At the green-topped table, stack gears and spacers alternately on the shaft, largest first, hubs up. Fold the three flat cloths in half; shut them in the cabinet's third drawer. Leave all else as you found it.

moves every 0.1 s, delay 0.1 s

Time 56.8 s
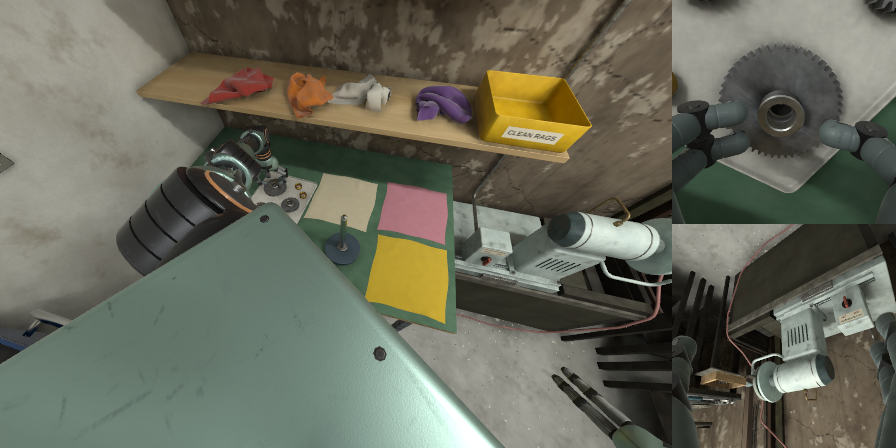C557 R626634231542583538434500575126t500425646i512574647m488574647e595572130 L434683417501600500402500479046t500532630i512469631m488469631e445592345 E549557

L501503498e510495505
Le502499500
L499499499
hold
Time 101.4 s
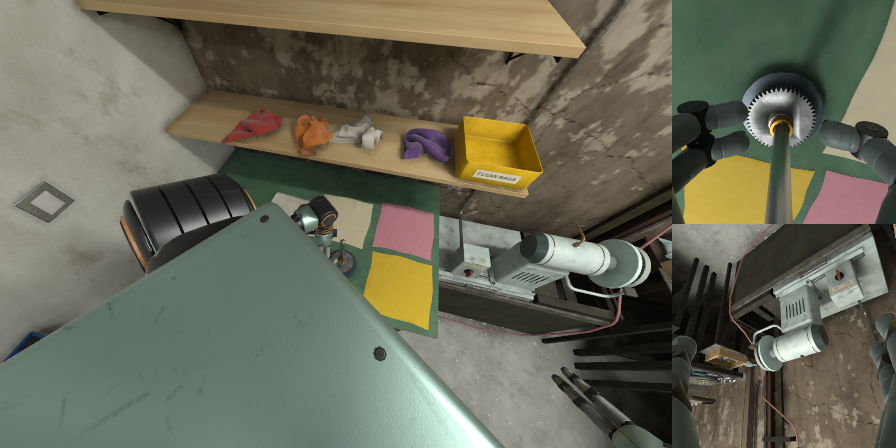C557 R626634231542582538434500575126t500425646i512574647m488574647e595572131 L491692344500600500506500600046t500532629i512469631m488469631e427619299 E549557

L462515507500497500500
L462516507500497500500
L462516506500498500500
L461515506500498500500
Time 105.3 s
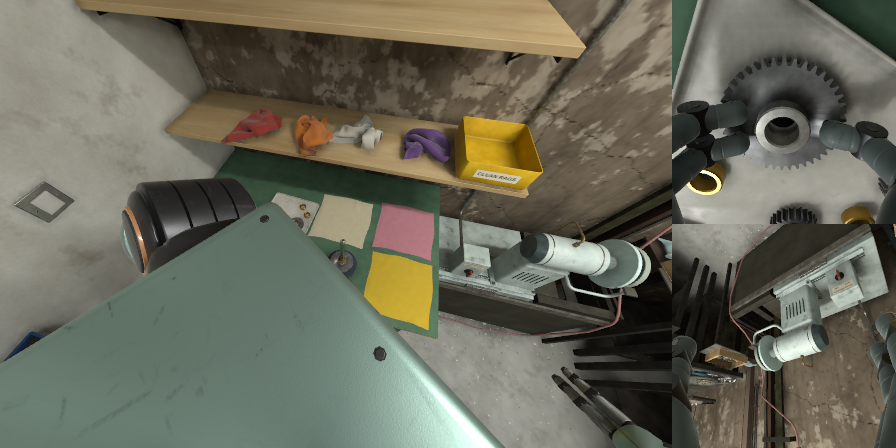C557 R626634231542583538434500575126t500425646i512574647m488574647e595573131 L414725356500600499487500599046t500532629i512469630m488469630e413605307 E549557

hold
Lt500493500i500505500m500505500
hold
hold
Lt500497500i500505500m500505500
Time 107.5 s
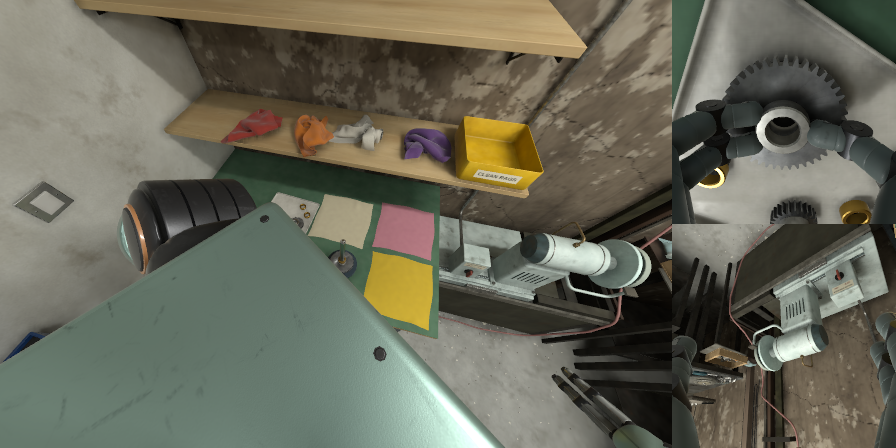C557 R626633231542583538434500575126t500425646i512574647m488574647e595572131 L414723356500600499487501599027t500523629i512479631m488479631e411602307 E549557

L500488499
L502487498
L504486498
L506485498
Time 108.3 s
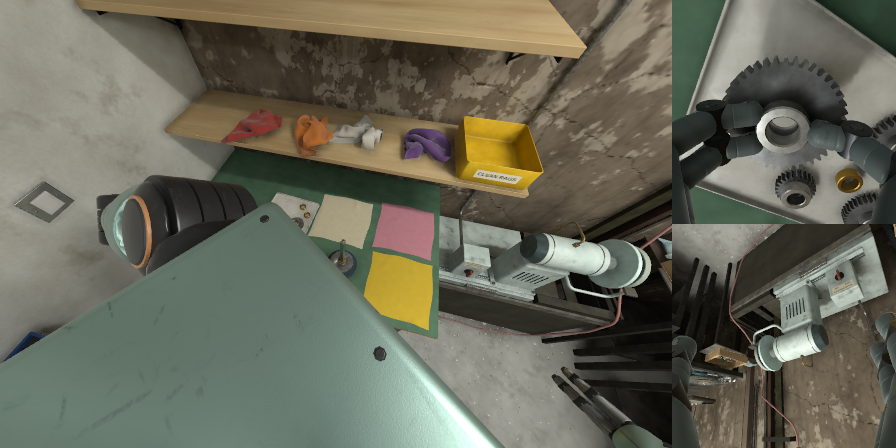C557 R626633231542583538434500575126t500425646i512574647m488574647e595573131 L416714355500600500487500599027t500523629i512479631m488479631e404592309 E549557

hold
L501497499
L508495498
L516493497501501500500
L519492497
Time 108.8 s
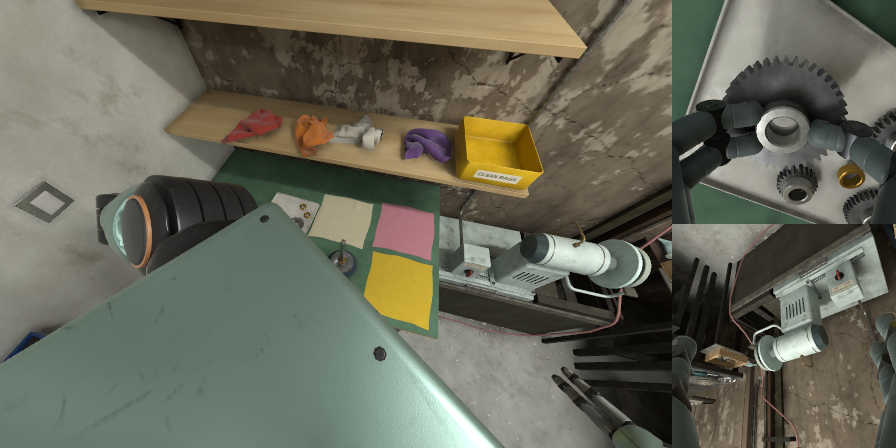C557 R626633231542583538434500575126t500425646i512574647m488574647e595573131 L419714355500600500487500599027t500523629i512479631m488479631e404592309 E549557

L520492497500501500500
L523489497500502500500
L526485498500502500500
L527483497500502500500
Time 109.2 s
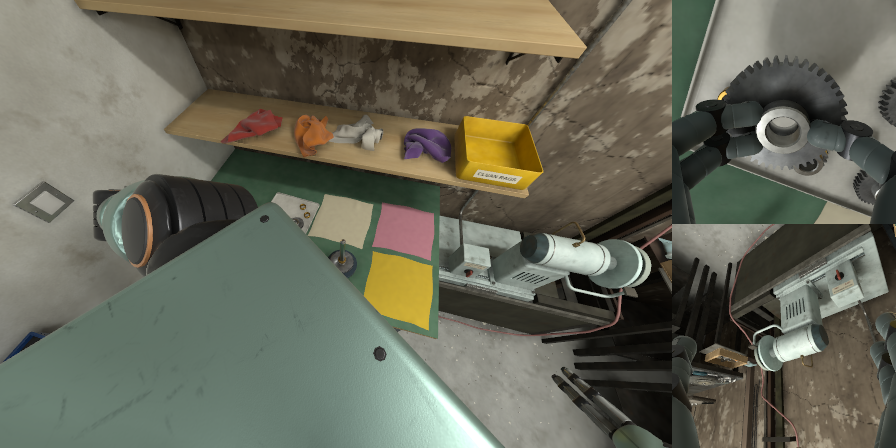C557 R626633231542583538434500575126t500425646i512574647m488574647e595573131 L428710354500600500490500599027t500523629i512479631m488479631e403590310 E549557

L527484498500502499500
L528484497500502499500
L529483498500502500500
L527484498500502500500
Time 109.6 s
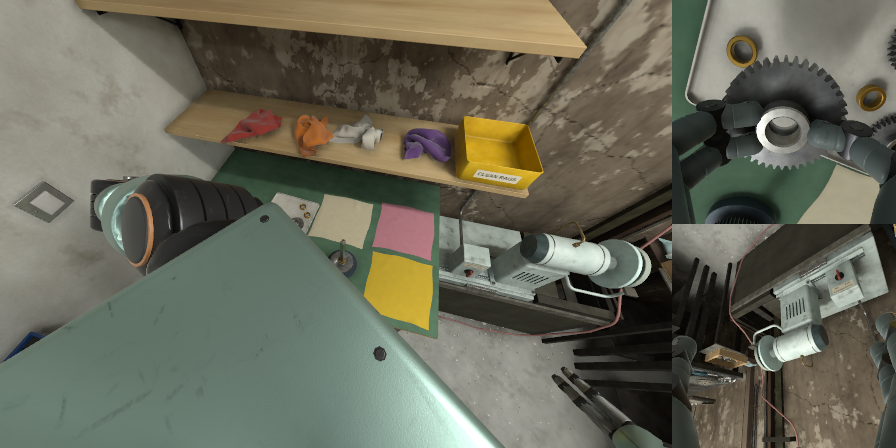C557 R626633231542583538434500575126t500425646i512574647m488574647e595573131 L440704353500600500493500600027t500523629i512479631m488479631e403587313 E549557

L528484498500502500500i500514493m500514493
L528483497500502500500
L528482497500502500500
L527480496500503500500
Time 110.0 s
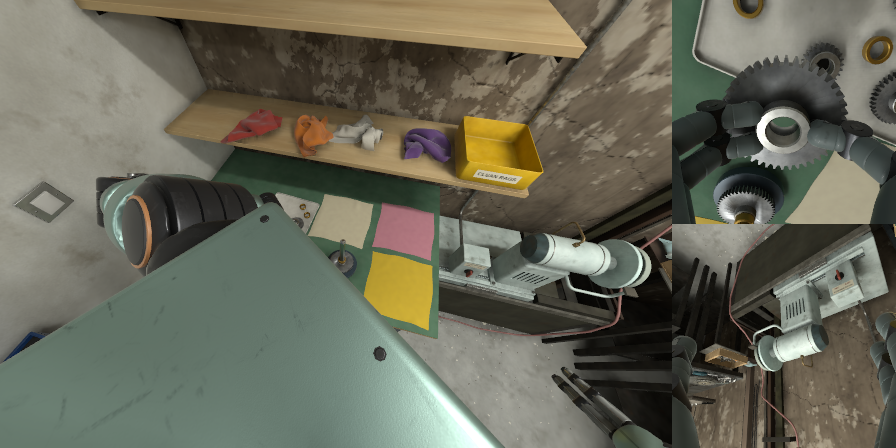C557 R626634231542583538434500575126t500425646i512574647m488574647e595573131 L453697353500600500496500600027t500523629i512479631m488479631e404587315 E549557

L528476495500504499500
L528474495500503499500
L527474495500503500500
L528474495500503500500
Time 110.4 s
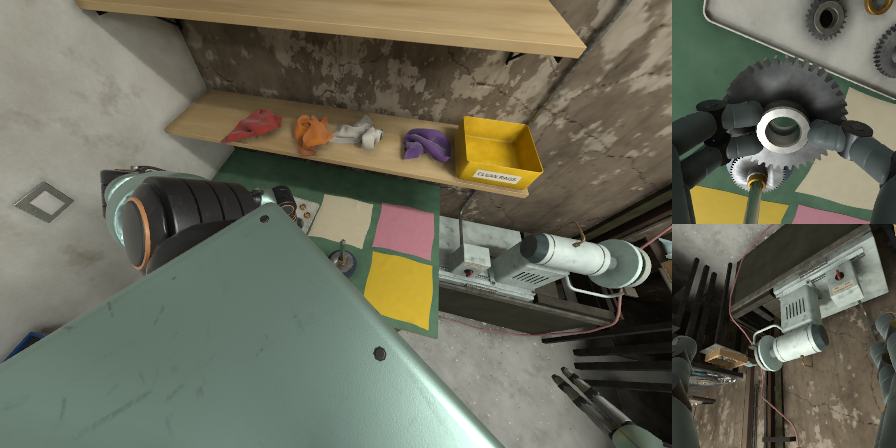C557 R626634231542583538434500575126t500425646i512574647m488574647e595573131 L465688351500600501501499600027t500523629i512479631m488479631e406586319 E549557

L528474495500503500500
L527475495500503500500
L527475495500503500500
L527477494
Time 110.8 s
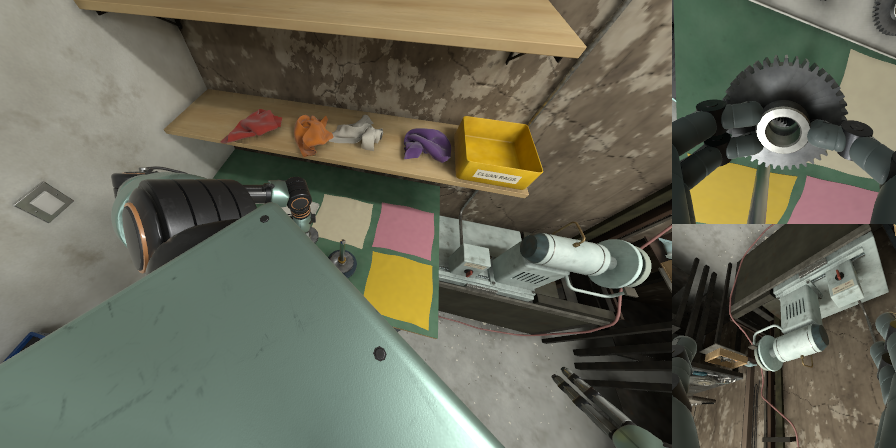C557 R626634231542583538434500575126t500425646i512574647m488574647e595573131 L477677349500600501506499600027t500523629i512479631m488479631e408588321 E549557

L526480493
L525482493
L524483493
L524489493
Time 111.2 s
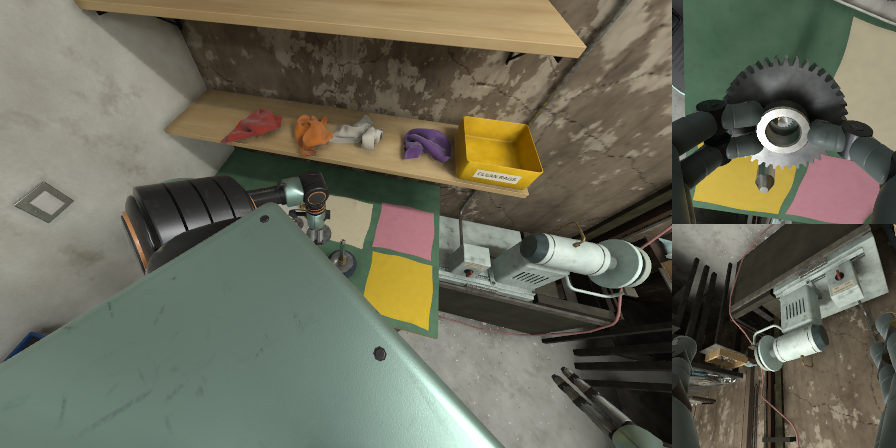C557 R626634231542583538434500575126t500425646i512574647m488574647e595573131 L489669347500600500507500600027t500523629i512479631m488479631e415600317 E549557

L525494493499501500500
L526497493
L526498493499500500500
L525498492
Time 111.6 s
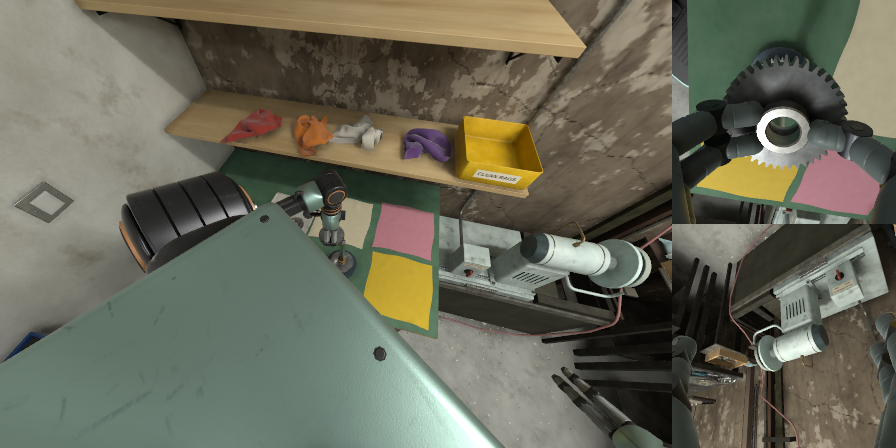C557 R626634231542583538434500575126t500425646i512574647m488574647e595572131 L500668344500600499507501600027t500523629i512479631m488479631e429616309 E549557

L523497493499500500500
L514497495
hold
hold
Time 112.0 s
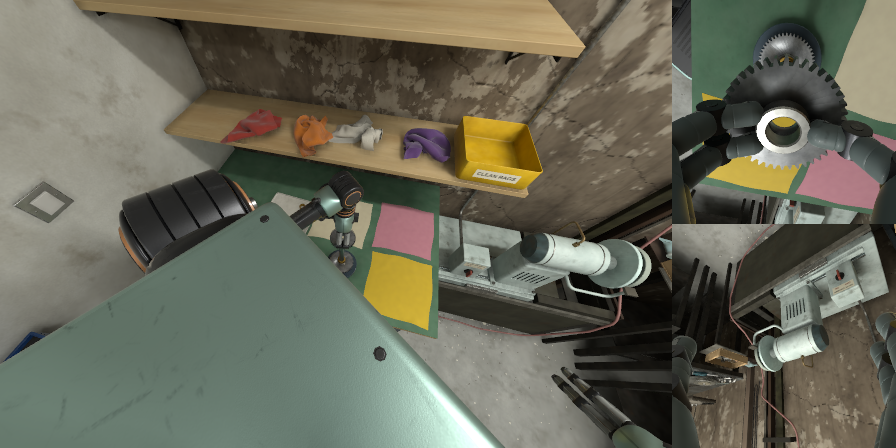C557 R626634231542583538434500575126t500425646i512574647m488574647e594572131 L508667342499600498507502600027t500523629i512479631m488479631e442625302 E549557

hold
Lt500486494i500514492m500514492
hold
L499497499
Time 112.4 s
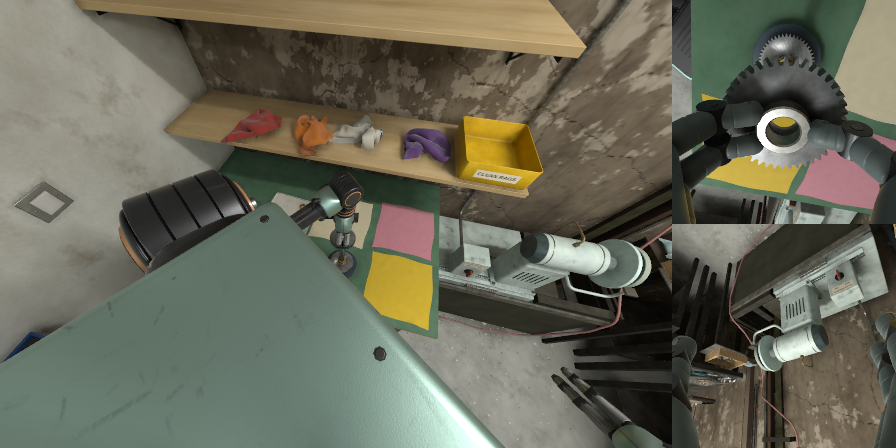C557 R626634231542583538434500575126t500425646i512574647m488574647e595572131 L508667342500600498507502600027t500523629i512479631m488479631e443625301 E549557

hold
hold
hold
L498502500
L498505500
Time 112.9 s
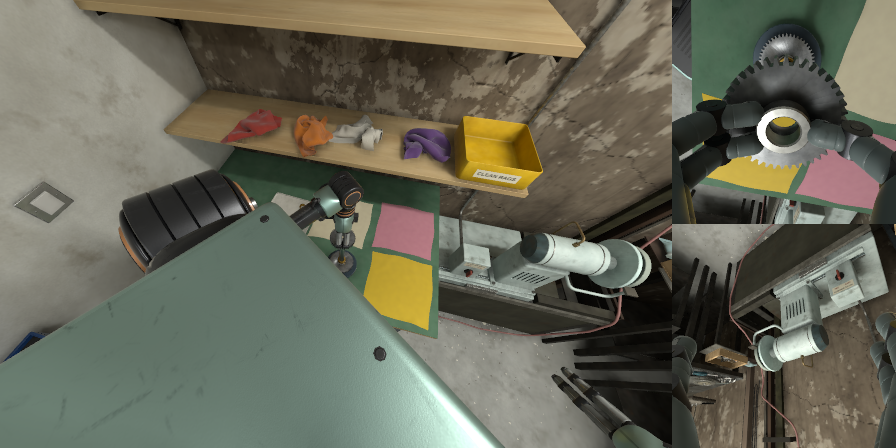C557 R626634231542583538434500575126t500425646i512574647m488574647e595572131 L508667342500600498507502600027t500523630i512479631m488479631e442625302 E549557

L499507499501500500500
L499507499
L499506499501500499500
L499506499
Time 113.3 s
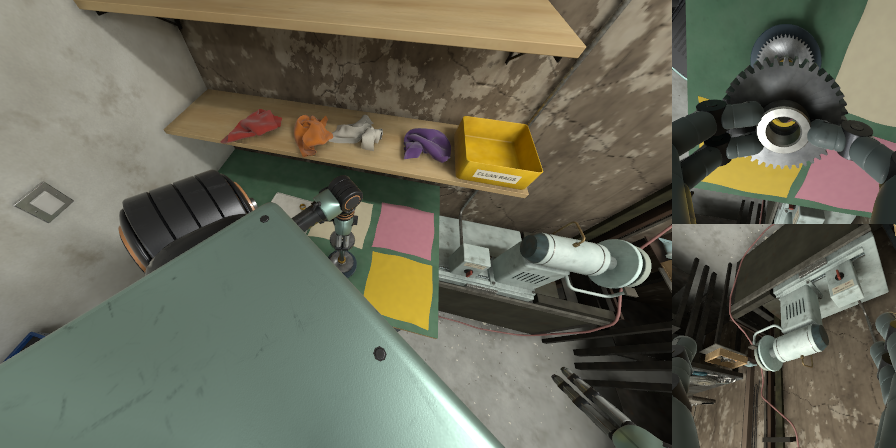C557 R626634231542583538434500575126t500425646i512574647m488574647e595572131 L508671342500600498507502600027t500523630i512479631m488479631e442626300 E549557

L499509500
L499513500
L499515499
L498515499
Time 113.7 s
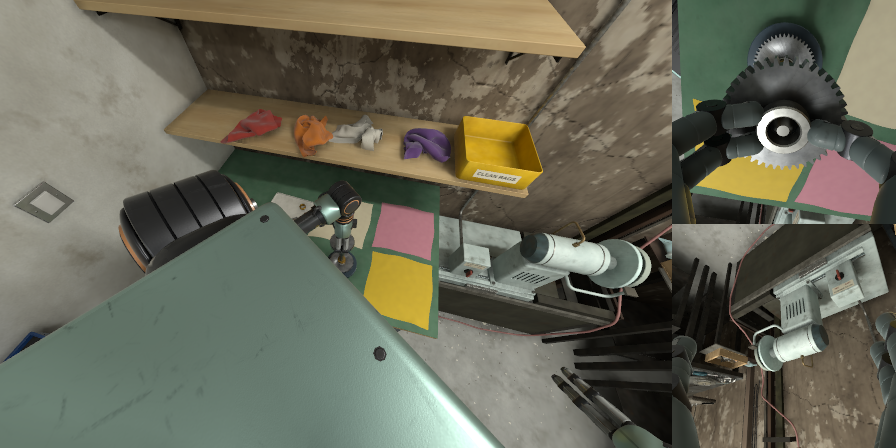C557 R626634231542583538434500575126t500425646i512574647m488574647e595572131 L508676342500600499507501600027t500523630i512479631m488479631e443626298 E549557

L499514500
L499514499
L498514499
L498514500
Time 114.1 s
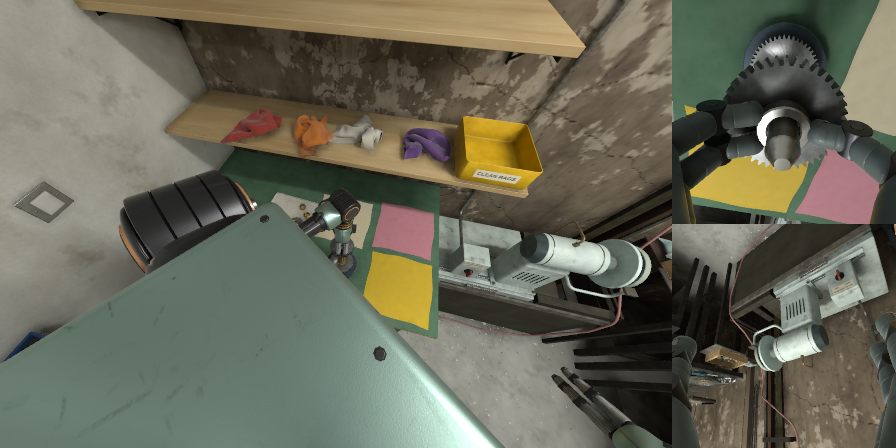C557 R626634231542583538434500575126t500425646i512574647m488574647e595572131 L508684342500600499507501600027t500523630i512479631m488479631e444627295 E549557

L499514500
L499513499
L499507499
hold
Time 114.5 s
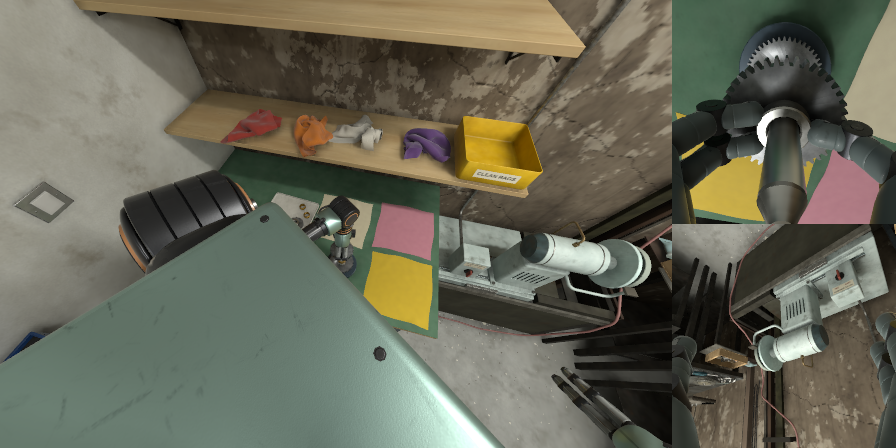C557 R626634231542583538434500575126t500425646i512574647m488574647e595572131 L508691342500600499507501600027t500523630i512479631m488479631e446628293 E549557

hold
L499499500t500489495i500511494m500511494
Lt500496498i500504498m500504498
Lt500501500i500499500m500499500
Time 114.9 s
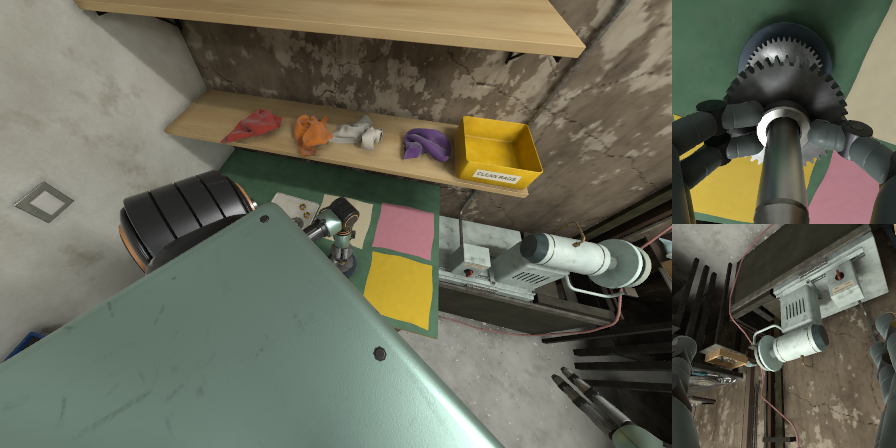C557 R626634231542583538434500575126t500425646i512574647m488574647e595572131 L508692342500600499507501600027t500524630i512479631m488479631e446628292 E549557

Lt500502500i500498500m500498500
Lt500503500i500496500m500496500
Lt500506500i500492500m500492500
hold
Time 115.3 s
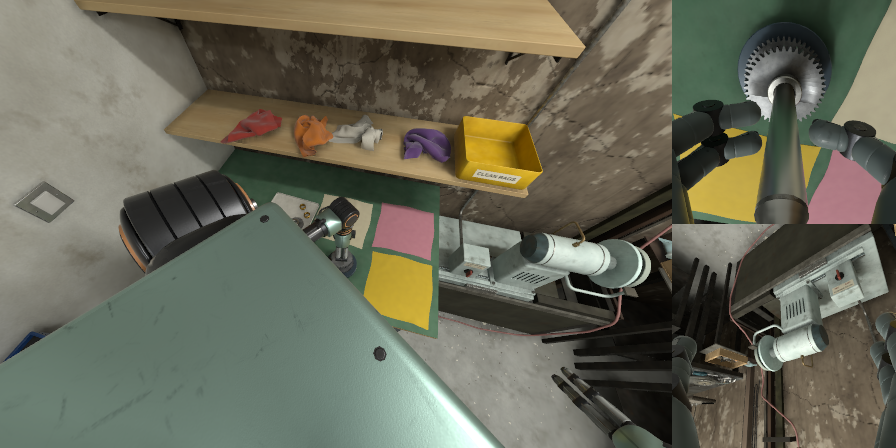C557 R626634231542583538434500575126t500425646i512574647m488574647e595573131 L508692343500600499507501600032t500526630i512476631m488477631e446628293 E549557

Li500496500
hold
hold
hold
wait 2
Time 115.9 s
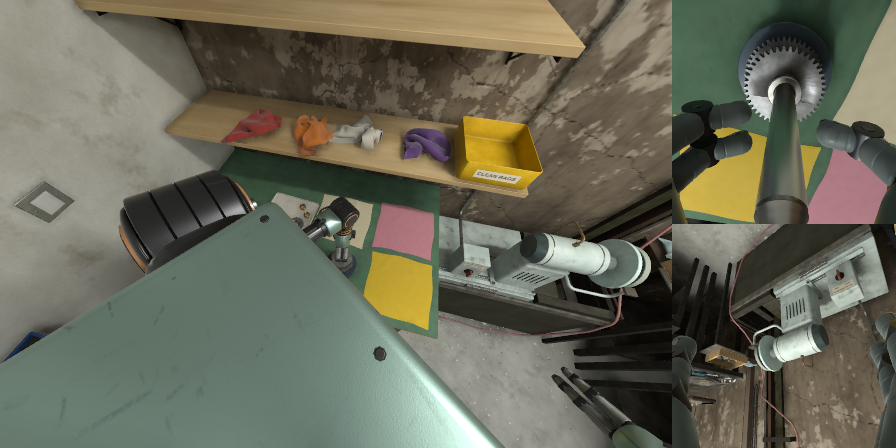C557 R626634231542583538434500575126t500425646i512574647m488574647e595573131 L508692343500600499507501600042t500530630i512471631m488471631e446628293 E549557

hold
L485498500500498500500
L471497501501497500500
L466497501501497500500
L465498501500495500500
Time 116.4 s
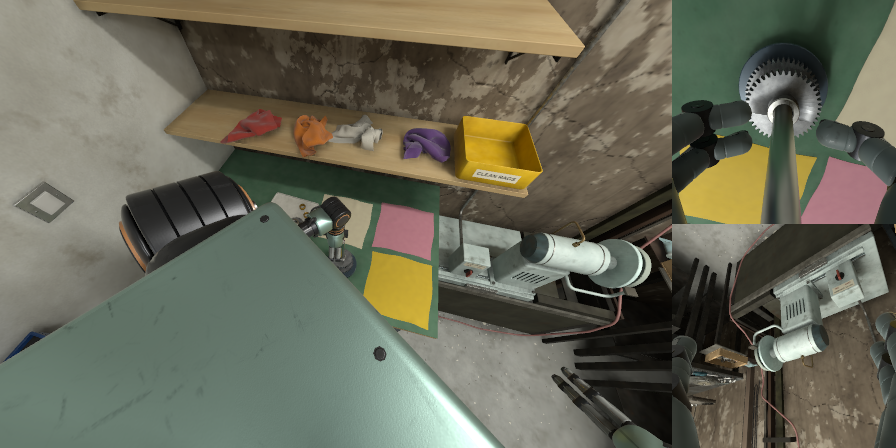C557 R626634231542583538434499575126t500425646i512574647m488574647e594572131 L500691343500600500504500600042t500530630i512471631m488471631e439626294 E549557

L465504501500490500500
L464510500500485500500
L464513499500483500500
L465513499500483500500
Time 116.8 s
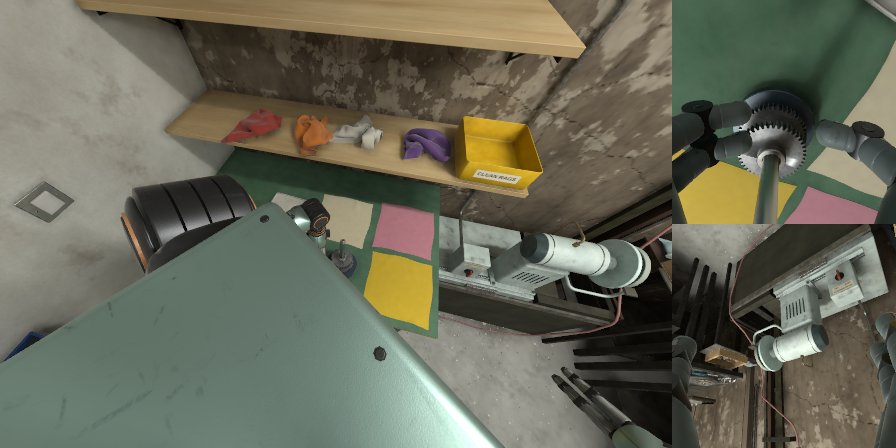C557 R626634231542583538434500575126t500425646i512574647m488574647e595573131 L485694343500600500487500599042t500530630i512471631m488471631e423617299 E549557

L465513499500483500500
L465513499500483500500
L464513499500483499500
L464513499500483499500
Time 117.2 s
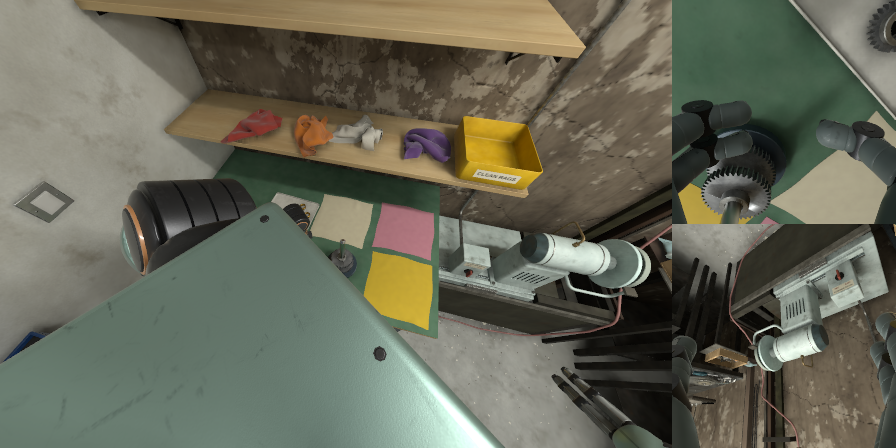C557 R626634231542583538434500575126t500425646i512574647m488574647e595573131 L470700343500600500461500592042t500530630i512471631m488471631e413607301 E549557

L464513499500483500500
L464514499500483500500
L468514498500485500500
L472514498500487500500
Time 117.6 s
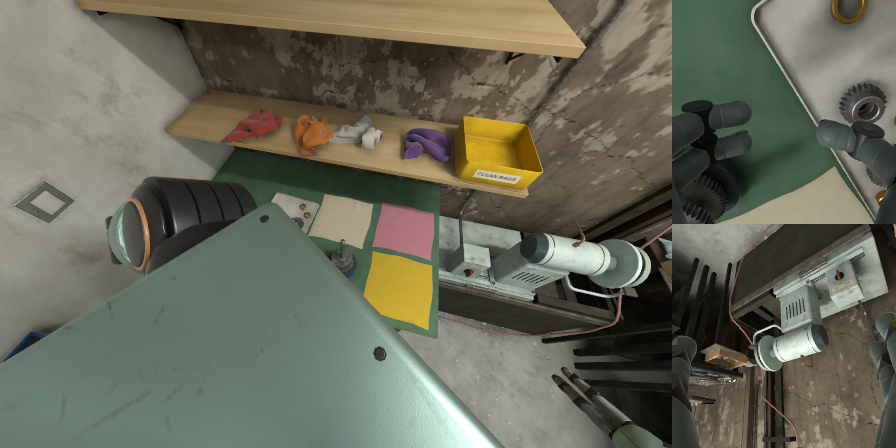C557 R626634231542583538434500575126t500425646i512574647m488574647e595573131 L454706342500600500439500579042t500530630i512471631m488471631e406599303 E549557

L472514499500487500500
L473513499500488500500
L474513499500488500500
L473514499500488500500
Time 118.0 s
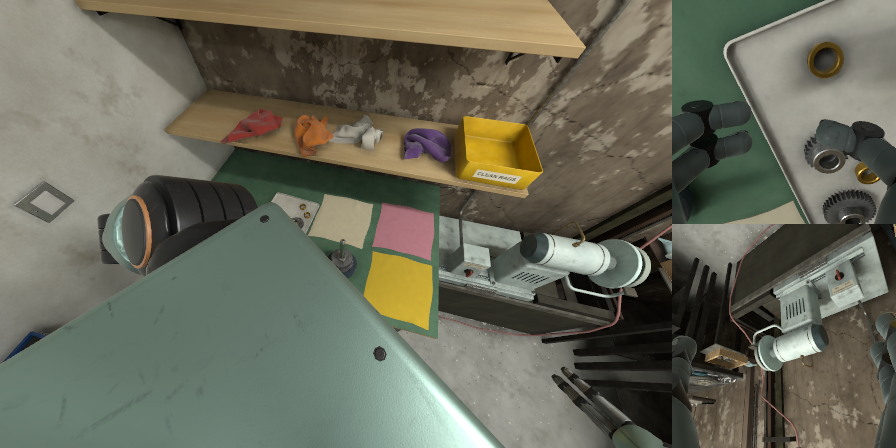C557 R626634231542583538434500575126t500425646i512574647m488574647e595573131 L442713342500600500425500566042t500530630i512471631m488471631e404597303 E549557

L473514499501488500500
L475513499501489501500
L484508499500493501500
hold
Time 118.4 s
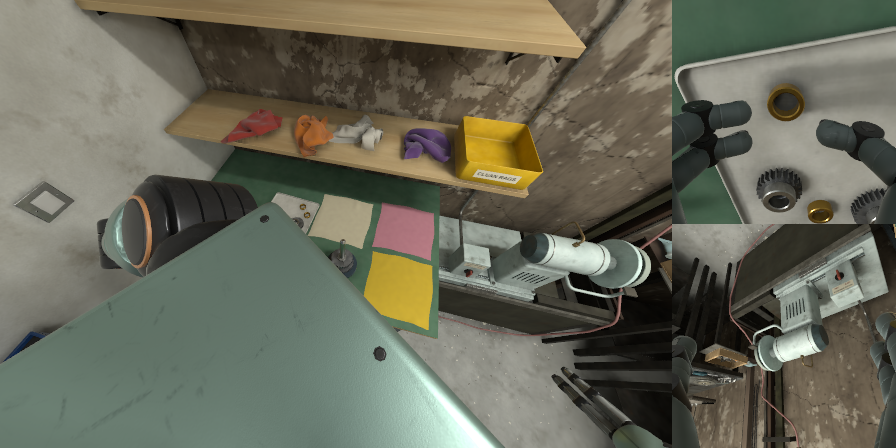C557 R626634231542583538434500575126t500425646i512574647m488574647e595573131 L431719342500600500414500552042t500530630i512471631m488471631e404598301 E549557

hold
hold
hold
hold
L501500499
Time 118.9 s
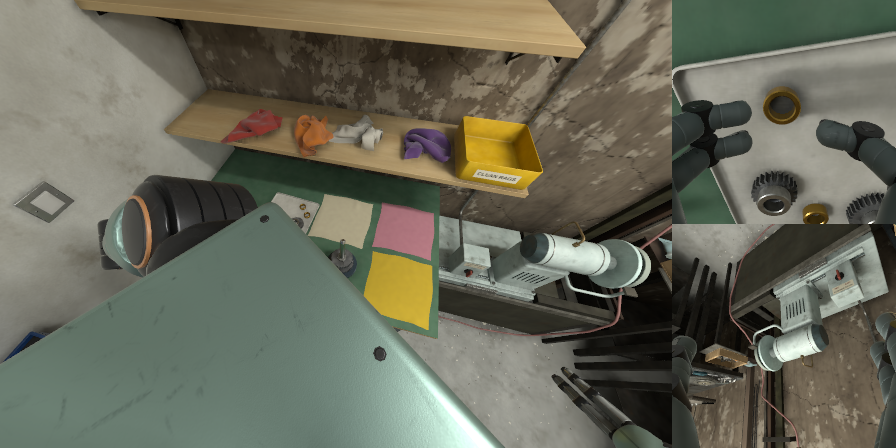C557 R626634231542583538434500575126t500425646i512574647m488574647e595573131 L431719342500600500414500551042t500530630i512471631m488471631e404598300 E549557

hold
hold
hold
L499505500
L499511500
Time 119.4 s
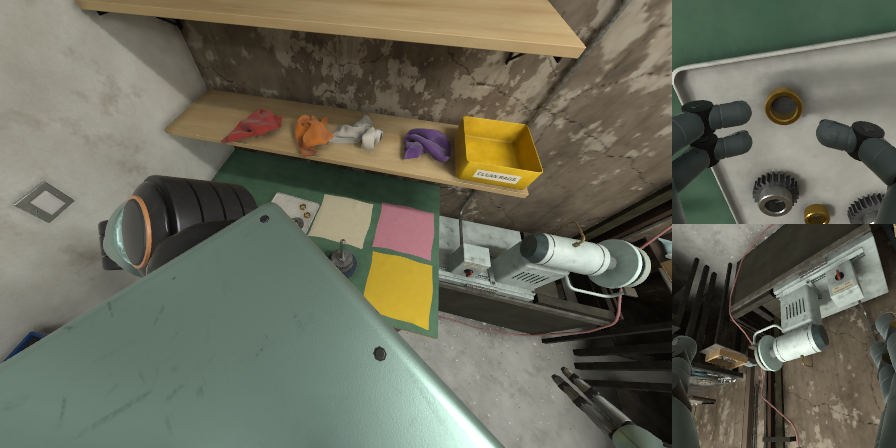C557 R626634231542583538434500575126t500425646i512574647m488574647e595573131 L431719342500600500414500551042t500530630i512471631m488471631e405598300 E549557

L500513500500500499500
L500513500
L500511500
L500508499
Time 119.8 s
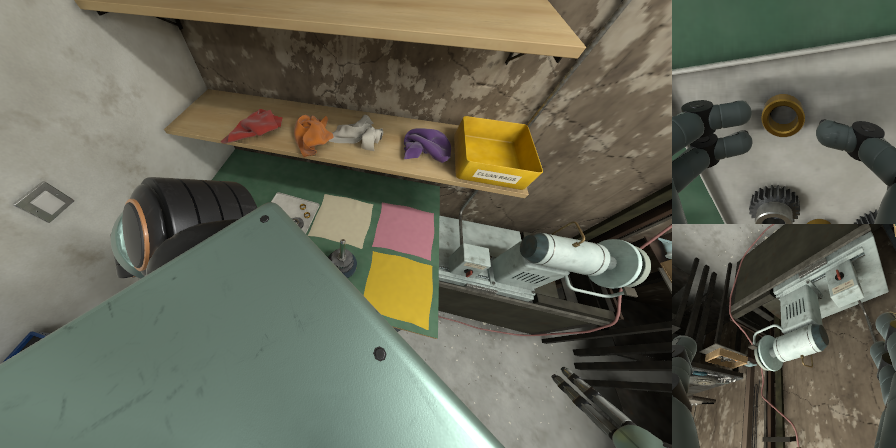C557 R626634231542583538434500575126t500425646i512574647m488574647e595573131 L431725342501600500414501551042t500530630i512471631m488471631e408604298 E549557

L499507500
L500507500
hold
L499501499
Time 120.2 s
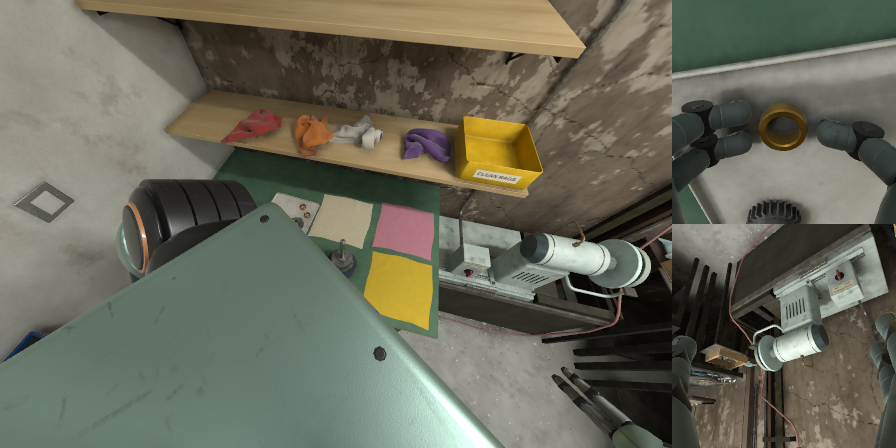C557 R626634231542583538434500575126t500425646i512574647m488574647e595573131 L431728342501600500414501551042t500530630i512471631m488471631e411607297 E549557

hold
Li500499500
Lt500493500i500504500m500504500
Li500505500m500505500
Lt500495500
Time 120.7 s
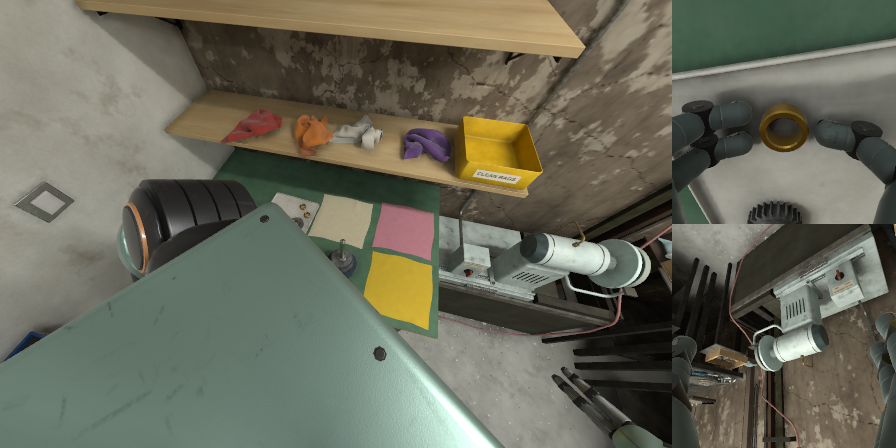C557 R626634231542583538434500575126t500425646i512574647m488574647e595573131 L431728342501600500414501551037t500527629i512473630m488473630e411607297 E549557

Lt500498500i500505500m500505500
Li500505500m500505500
Lt500499500
Lt500498500i500504500m500504500
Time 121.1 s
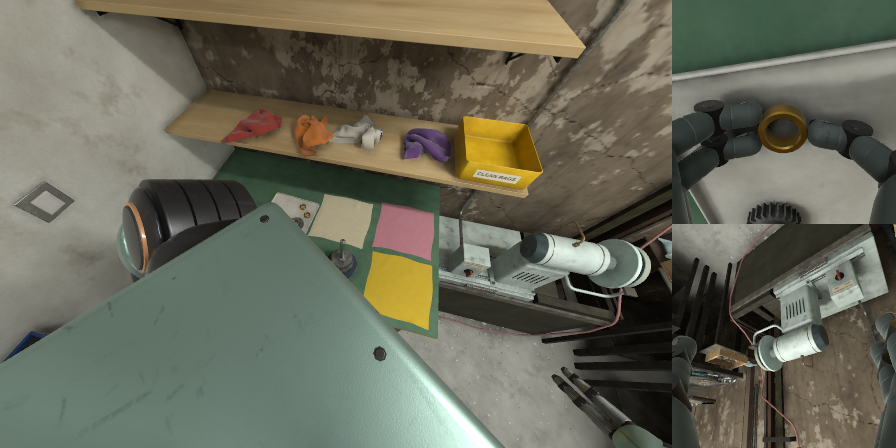C557 R626634231542583538434500575126t500425646i512574647m488574647e595573131 L431728342500600500414500551028t500524629i512479630m488478630e411607297 E549557

Lt500497501i500504501m500504501
Lt500502500i500500501m500504500
Lt500500499i500501500m500501500
Lt500497499i500501499m500501499
Lt500494498i500503499m500502499
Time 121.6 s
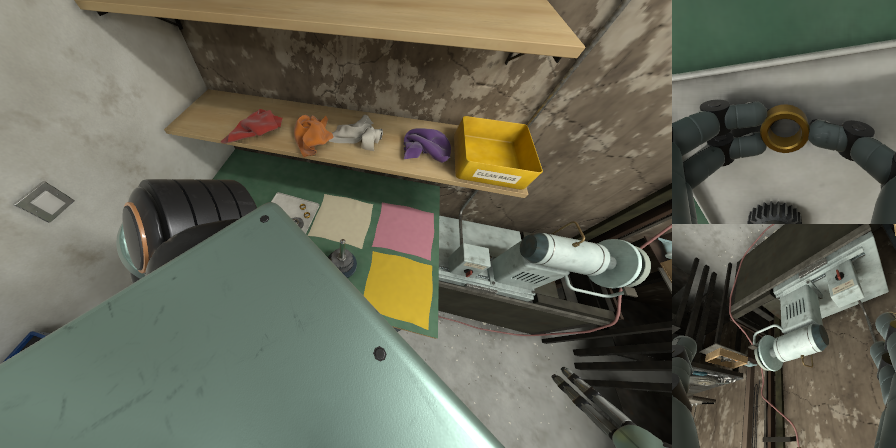C557 R626634231542582538434500575126t500425646i512574647m488574647e595573131 L431728342500600500414500551025t500524629i512481630m488481630e411607297 E549557

Lm500502499
Lt500494499i500504499m500504499
hold
Li500505499
Lt500495498i500505498
L500500500
L500497500
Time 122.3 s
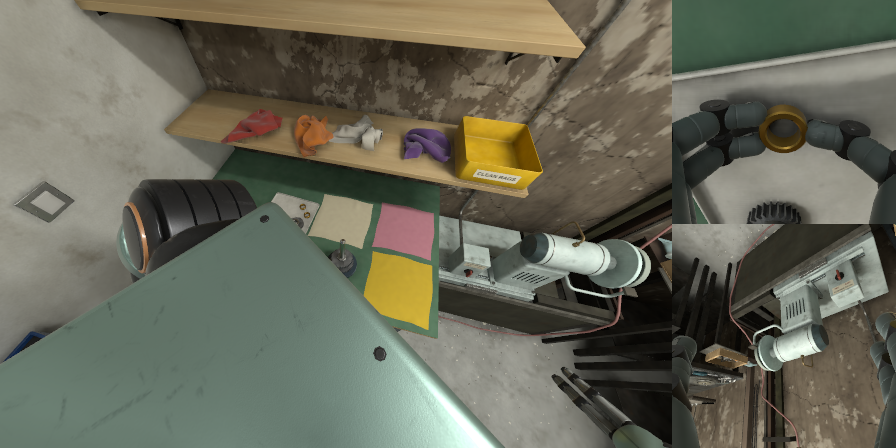C557 R626634231542582538434500575126t500425646i512574647m488574647e595573131 L431728342500600500414500551024t500522629i512481630m488481630e411607297 E549557

L499493500
L499490500
L501488500
L507480500
